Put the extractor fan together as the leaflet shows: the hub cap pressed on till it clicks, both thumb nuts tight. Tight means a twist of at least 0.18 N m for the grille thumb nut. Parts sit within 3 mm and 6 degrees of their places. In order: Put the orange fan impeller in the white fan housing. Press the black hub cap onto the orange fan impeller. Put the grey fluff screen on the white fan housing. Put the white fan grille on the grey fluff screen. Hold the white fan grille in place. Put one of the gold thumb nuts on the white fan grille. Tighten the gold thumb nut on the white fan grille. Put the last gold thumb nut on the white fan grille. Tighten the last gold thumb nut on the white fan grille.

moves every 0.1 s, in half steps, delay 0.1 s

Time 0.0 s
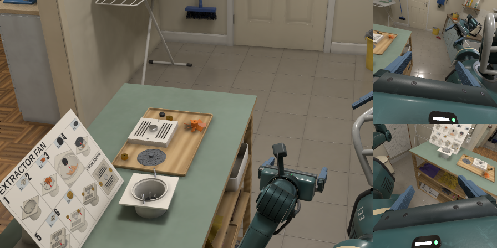C531 R617701570411543483466466588110e685746606 L555683497537528589592500461110e506736434

hold
R500498500 L500496500
R500490500e500490500 L500488500e500490500
R500478500e500478500 L500478500e500478500
R500468500e497468500 L500468500e500470500
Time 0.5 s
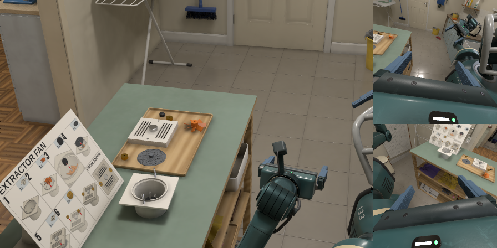C531 R617700570411543482466466588110e685745606 L555681497537527589592500461110e506735434

R500458500e500458500 L500460500e500460500
R500450500e506448499 L500450500e500450500
R500446500e510442500 L500446500e499446502
R500456500e506456499 L500458500e499458502
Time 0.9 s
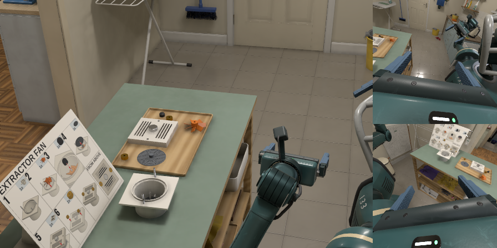C531 R617690570411543483466466588110e685736606 L555672497537528589592500461110e506726434

R500460500e501460498 L500460500e500460500
R500458500e497460500 L500458500e500458500
R500456500e499458502 L500456500e500456500
R500460500e500462500 L500460500e500462500
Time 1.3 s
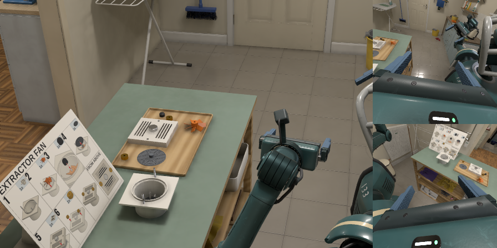C531 R617680570411543483466466588110e686726606 L555662497537528589592500461110e506716434

R500460500e500460500 L500460500e501460498
R500462500e497462500 L500462500e501462498
R500460500e497460500 L500460500e500460500
R500458500e500458500 L500458500e500458500
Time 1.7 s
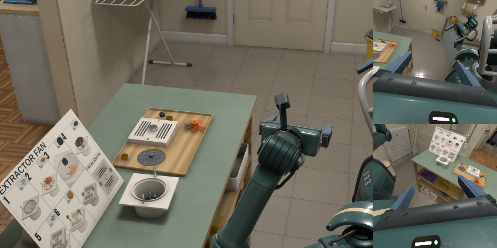C531 R617672570411543483466466588110e686717606 L555654497537528589592500461110e506708434

R500458500e500458500 L500458500e500458500
R500460500e500460500 L500458500e500460500
R500460500e497462500 L500460500e500460500
R500458500e500460500 L500460500e500460500
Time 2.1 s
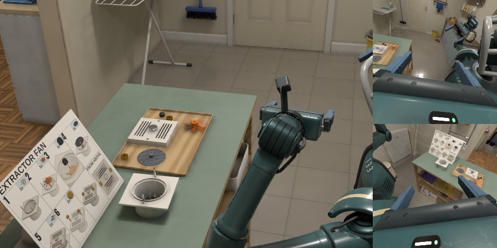C531 R617663570411543482466466588110e686708606 L555645497537528589592500461110e506699434

R500456500e500456500 L500458500e500458500
R500458500e500458500 L500458500e500458500
R500462500e497464500 L500462500e500462500
R500468500e492470501 L500468500e501468498
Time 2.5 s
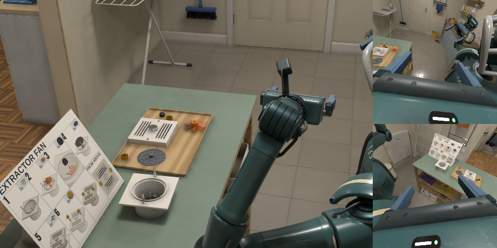C531 R617654570411543482466466588110e686699606 L555636497537528589592500461110e506690434

R500478500e490480500 L500478500e502478497
R500490500 L500490500
L500496500
hold
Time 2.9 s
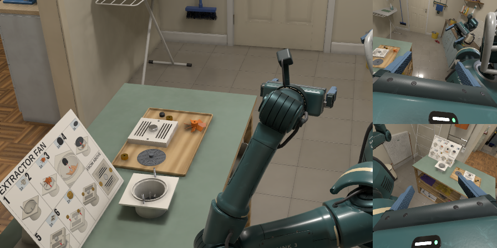C531 R617650570411543483466466588110e684694606 L555632497537528589592500461110e507685434

hold
hold
B501499501
B503497505
B507493512
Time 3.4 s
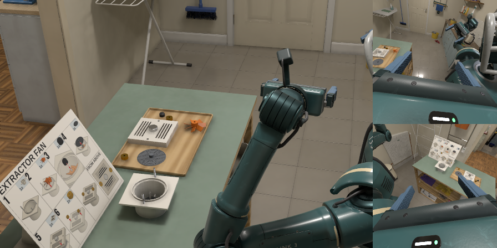C531 R617650570411543482466466588110e684694607 L555632497537527589592500461110e507685434

B513488520
B518483528
B522479535
B526475541
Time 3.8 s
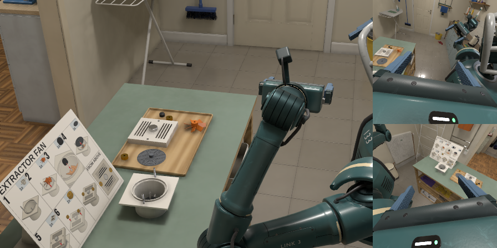C531 R610650578413543476460466585110e677694616 L553632501531527591595500468110e509685434

B530472546
B533470550
B536468555
B538466558
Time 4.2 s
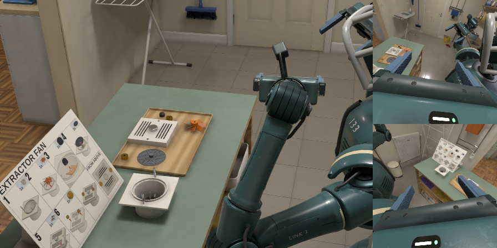C531 R593650592417543464448466579110e655694639 L548632508518527595598500482110e513685435

B539465560
B539465561
B539465560
B538466558
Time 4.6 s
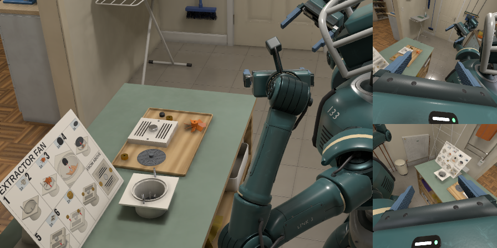C531 R570650606425543450435466568110e623694663 L541632515500528596600500500110e520685437

B536467556
B534469553
B531472548
B528474543
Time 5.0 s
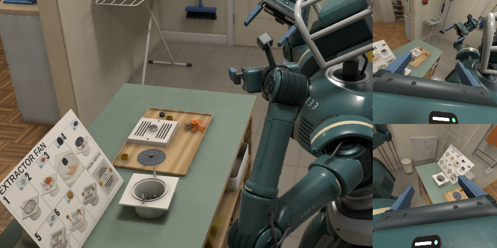C531 R546650615434543438425466556110e588694681 L533632521484528595599500516110e525685441

B523478537
B519482531
B515486524
B510490516
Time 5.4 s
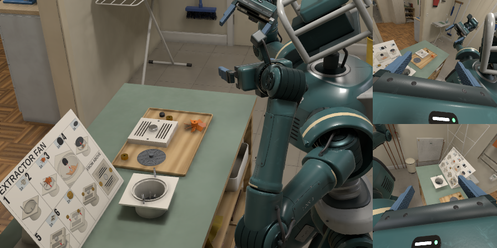C531 R530650619441543431419466548110e563694689 L527632524474528593596500527110e528685443

B505495508
hold
hold
hold
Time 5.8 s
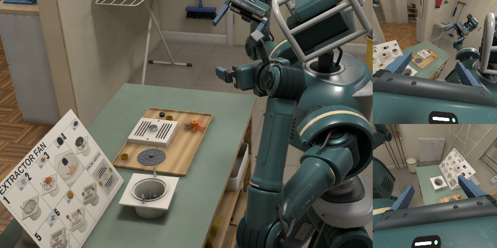C531 R527650620443543430418466546110e556694691 L526632524472528592596500529110e529685444

hold
R499502502500500500460
R497512510499504494460
R495524521497510490460
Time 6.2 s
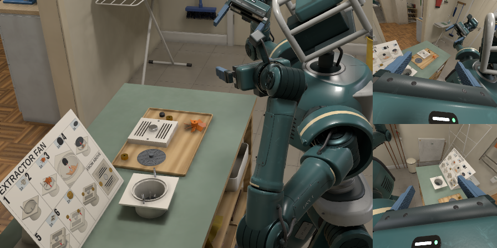C531 R527650620443543430418466547103e557694691 L526632524472528592596500529110e529685444

R488542533496518485460
R484556545495524479460
R481566553494528478461e518562479
R477572558494530478500e552564483
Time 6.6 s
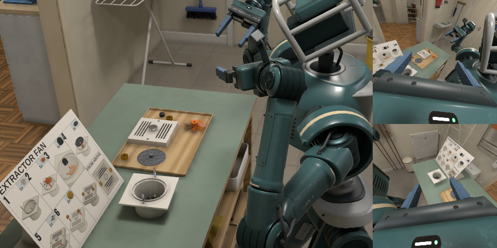C531 R524660628439548437422479559067e554703687 L526632524472528592596500529110e529685444

R476574559497532478500e567560487
R473578560495534479500e576556481
R469580559497534480500e583550479
R468582561499534482500e591538480
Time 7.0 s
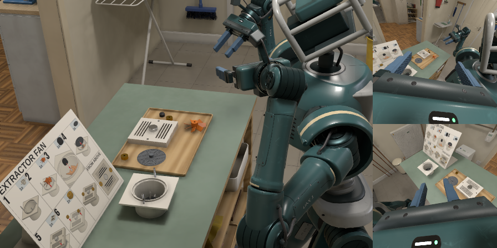C531 R519677641433555450437494577042e567718683 L526632524472528592596500529110e529685444

R464584563499536484500e599522480
R459586562501536486500e595510483
R458586561505536486500e567506482
R455588561508536486500e542510484
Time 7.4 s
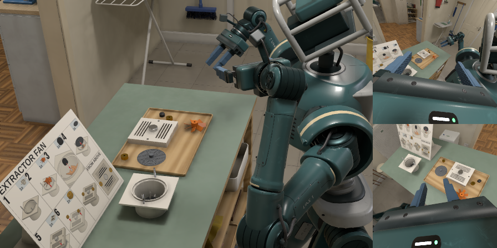C531 R510695655430563468459501591042e587724678 L526632524472528592596500529110e529685444

R456586557506534485500e525506489
R460588555505534484500
R465584548504534481500
R468580544504532478500
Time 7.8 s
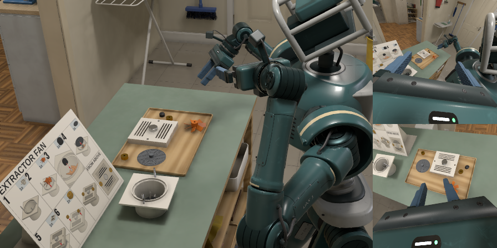C531 R502714667433573488483501599042e594725675 L526632524472528592596500529110e529685444

R472578539503528475500
R477576535503526472500
R482568529501526471500
R488566523500524470500
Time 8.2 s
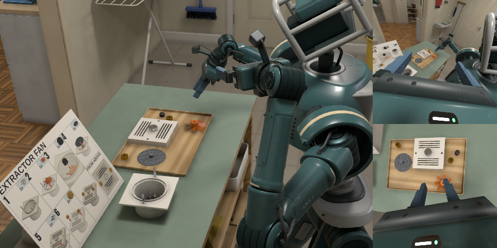C531 R496731676447585502504500600042e592721679 L526632524472528592596500529110e529685444

R491562518496520468500
R495558514495518466500
R499554512495516466500
R502550507495516466500
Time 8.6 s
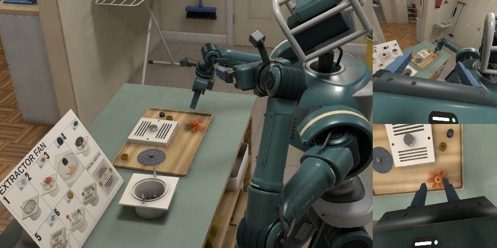C531 R495744679470595505520500598042e584714685 L526632524472528592596500529110e529685444

R505544504492514467500
R506538502492510470500
R504528501494508478500
R504518498495506484500
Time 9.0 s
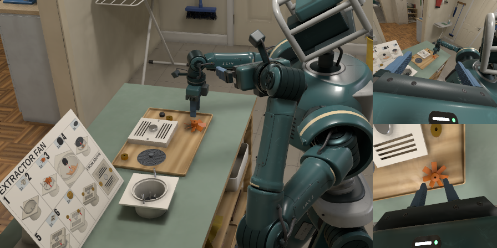C531 R496754680494600502529500596042e574708688 L526632524472528592596500529110e529685444

R503508500
R500504500500500497500
hold
hold
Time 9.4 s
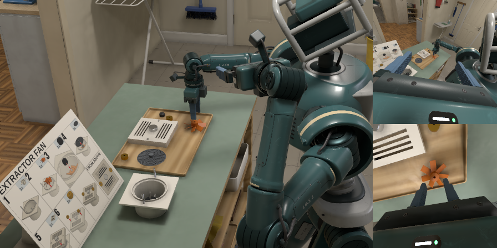C531 R496756680500600500531500595042e571708688 L526632524472528592596500529110e529685444

hold
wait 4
R497512500
R494524501
R494530501
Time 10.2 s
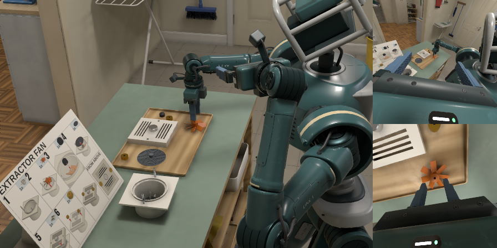C531 R496757680500600500531500595042e570708688 L526632524472528592596500529110e529685444

R496534502
R499532502
R500526500
R500514500
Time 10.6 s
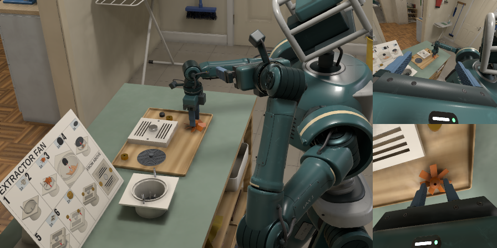C531 R495764681500600500531500595042e570711687 L526632524472528592596500529110e529685444

hold
hold
R500500500500500500460
R500500500500500500460
R500500500500500500461
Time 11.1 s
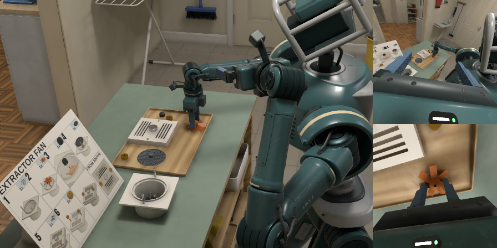C531 R495765681500600500531500595039e570712686 L526632524472528592596500529110e529685444

hold
hold
hold
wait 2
R500484500
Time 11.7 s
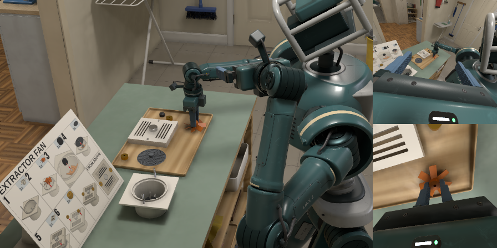C531 R495765681500600500531500595025e570712686 L526632524472528592596500529110e529685444

R498464499
R495442486500498500500
R488428472500494500500
R480438443498486499500e463484503
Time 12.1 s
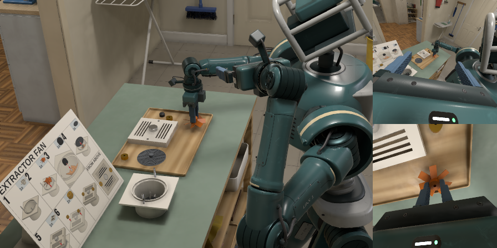C531 R494758679500600500530500595025e569709688 L526632524472528592596500529110e529685444

R474458417498480499500e451492496
R471472404500476500500e443496490
R469476400500476500500e436496486
R469480403499476502500e435498480
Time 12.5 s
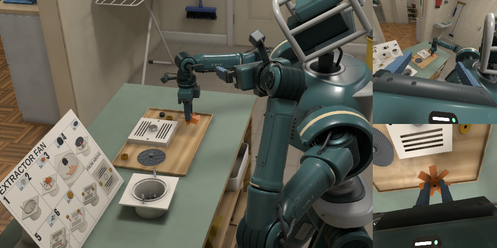C531 R489748663500600500517500599025e559707687 L526632524472528592596500529110e529685444

R470480402497476500500e431492476
R470480402498476499500e427490471
R470480402500476500500e425488467
R470480402499476502500e427482464
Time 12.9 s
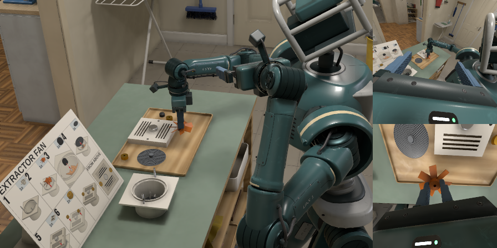C531 R483743642500600500499500600025e544705682 L526632524472528592596500529110e529684444

R469478400499476502500e425474460
R470480402497476500500e425470453
R469482403498476499500e429472448
R469480403500478500500e432476440
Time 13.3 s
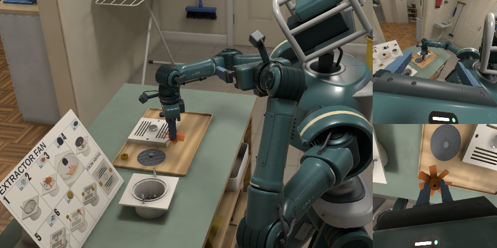C531 R476739621500600500481500598025e527700673 L526632524472528592596500529110e529685444

R469480400499478502500e434474432
R470484399499476502500e440474429
R470488402499476502500e447480424
R470494402500478500500
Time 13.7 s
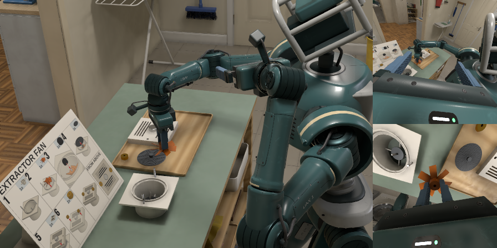C531 R469735599500600500464500593025e513695659 L526632524472528592596500529110e529684444

R469498400500480500500
R473500406499480502500
R474502414499482502500
R482510437499488502500
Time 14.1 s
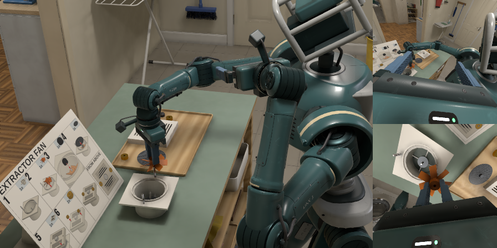C531 R463734578501600500450500586025e503693640 L526632524472528592596500529110e529684444

R490514463499492502500
R496512485
R497508498
hold
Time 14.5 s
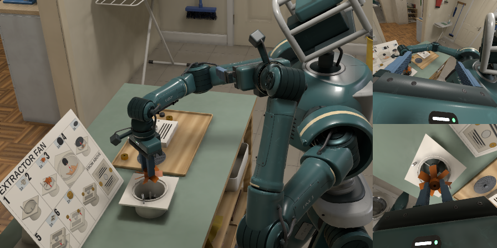C531 R460737569500600500444500583025e501693631 L526632524472528592596500529110e529685444

hold
hold
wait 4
R501514498
R501530498
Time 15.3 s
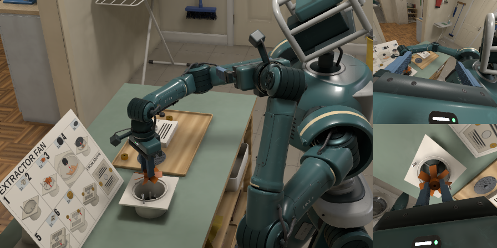C531 R459737569500600500444500583025e501693631 L526632524472528592596500529110e529685444

R501544498
R501548496
R500542497
R501536498
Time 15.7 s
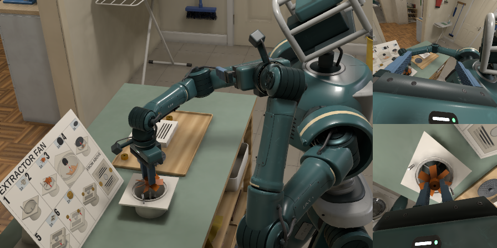C531 R460745569500600500444500583025e502696630 L526632524472528592596500529110e529685444

R501526498
R500524500
R500528500
R500534500
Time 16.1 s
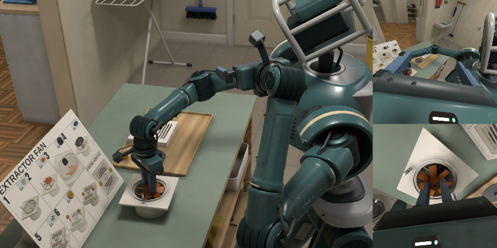C531 R460752568500600500444500583025e503699630 L526632524472528592596500529110e529685444

R500532500
R500530500
R500518500
hold
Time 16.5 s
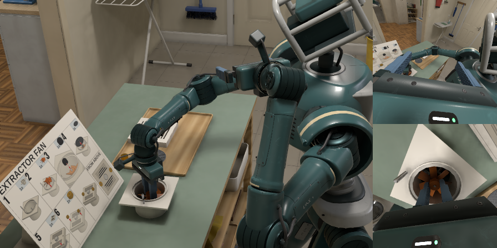C531 R459759568500600500444500583025e504702629 L526632524472528592596500529110e529685444

hold
R500502500500500500513
hold
hold
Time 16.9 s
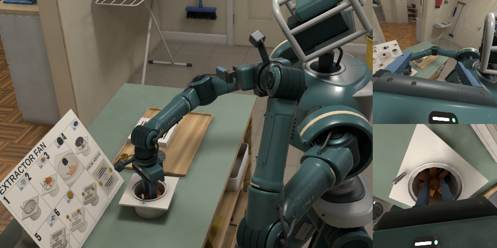C531 R460760568500600500444500583031e504703629 L526632524472528592596500529110e529685444

hold
R500496500
R500482500
R500460500
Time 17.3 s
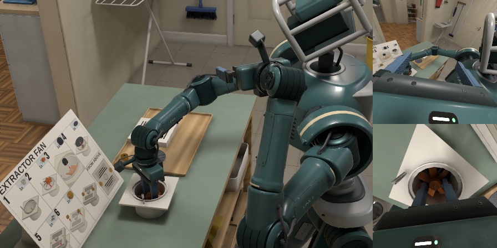C531 R460759568500600500444500583038e504703629 L526632524472528592596500529110e529685444

R500432503
R500414510500502500496
R499418539500506500500
R499438569500512497500
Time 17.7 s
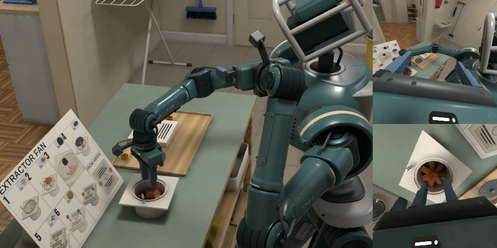C531 R460744570499600499445500583038e502697631 L526632524472527592596500529110e529685444

R501468593500516497500
R502492606500518500500
R503504611501518498500
R501504607501518498500
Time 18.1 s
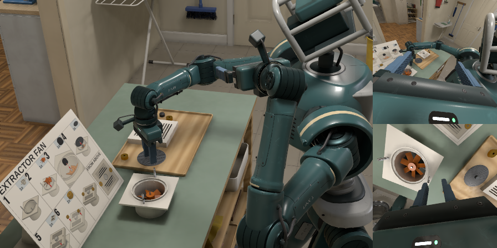C531 R460738591500600499455500589034e506693647 L526632524472527592596500529110e529685444

R500504609500520500500
R501504610500520500500
R501504610501518498500
R501504610501518498500
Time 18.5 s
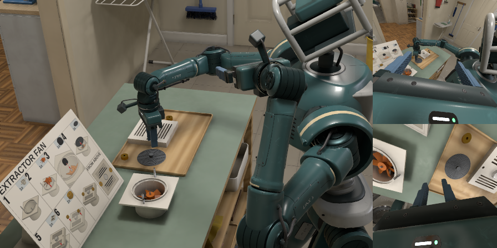C531 R461739614500600499469501595034e515693663 L526632524472527592596500529110e529685444

R501504610500520500500
R502504613500520500500
R501502610501518498500
R500502609503518500500
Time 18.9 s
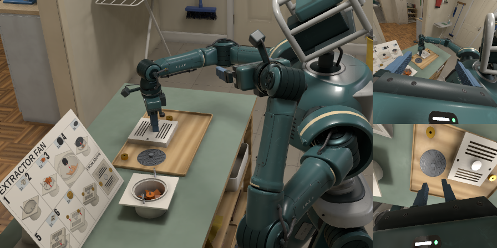C531 R461739639500600499483501598034e525692674 L526632524472528592596500529110e529685444

R501504610502518501500
R501506610500518500500
R501506610500520500500
R501510610500520500500
